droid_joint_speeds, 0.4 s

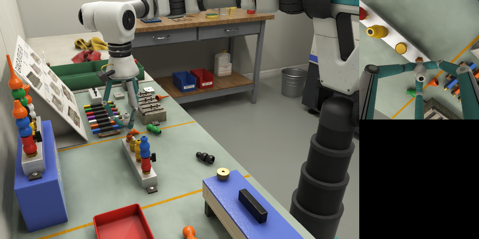R joints 80 56 -80 90 -96 91 -62, 544 -289 90, 0 0 -100, 8 -100 0, 13, tips 0 -12 198, 12 8 199, -11 7 199. Torso joints 394. Base. Camera 796 452 510, -44 -77 -47, -87 50 -1

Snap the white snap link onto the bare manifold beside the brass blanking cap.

[-0.02, -0.05, -0.05, 0.04, -0.13, -0.01, 0.09, 0.84, 0.000, 0.000, 0.000, 0.000, 0.000, 0.000, 0.000, 0.000, 0.000, 0.000, 0.000, 0.000, 0.000]
